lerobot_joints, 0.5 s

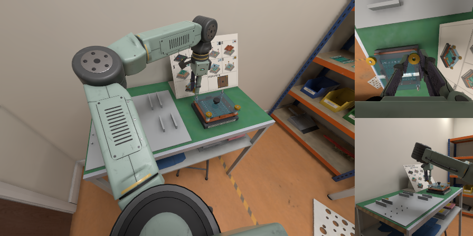R joints -24 114 89 86 66 93 -152, 733 -204 127, 0 0 -100, 100 -1 0, 25. Torso joints 557. Base. Camera 233 -15 504, 66 -13 -74, -19 -98 0
{"j1.pos": -23.7, "j2.pos": 114.0, "j3.pos": 89.0, "j4.pos": 85.9, "j5.pos": 66.1, "j6.pos": 92.7, "j7.pos": -152.4, "grip.pos": 21, "t1.pos": 556.6, "forward.pos": 0.0, "left.pos": 0.0, "turn_left.pos": 0.0}

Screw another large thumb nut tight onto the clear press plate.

{"j1.pos": -22.9, "j2.pos": 113.8, "j3.pos": 90.3, "j4.pos": 86.4, "j5.pos": 66.2, "j6.pos": 90.9, "j7.pos": -158.6, "grip.pos": 0, "t1.pos": 556.6, "forward.pos": 0.0, "left.pos": 0.0, "turn_left.pos": 0.0}
